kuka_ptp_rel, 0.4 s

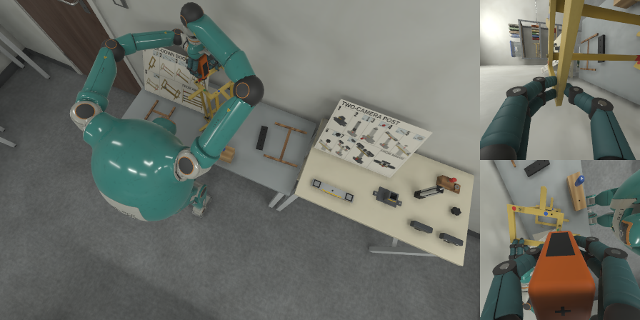R joints 142 57 -92 92 -48 97 78, 399 -91 506, -2 0 -100, -97 23 2, 35, tips 0 -26 144, 12 27 146, -12 27 146. L joints 99 42 -90 64 2 57 83, 551 -69 343, -17 -95 -25, 4 25 -97, 4, tips 0 10 145, 12 -11 146, -12 -11 146. Torso joints 466. Base. Camera -155 -489 1295, 31 12 -94, 40 -92 1

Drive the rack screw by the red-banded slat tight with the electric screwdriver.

R: PTP_REL {A1 -0.22, A2 -0.03, A3 0.04, A4 0.11, A5 -0.17, A6 -0.18, A7 0.05}
R: GRIP(20.2)
R: SET_index({index_x 0.0, index_y -1.8, index_z -1.4})
L: PTP_REL {A1 -0.14, A2 -0.02, A3 0.17, A4 -0.13, A5 0.10, A6 0.08, A7 -0.18}
L: GRIP(0.0)
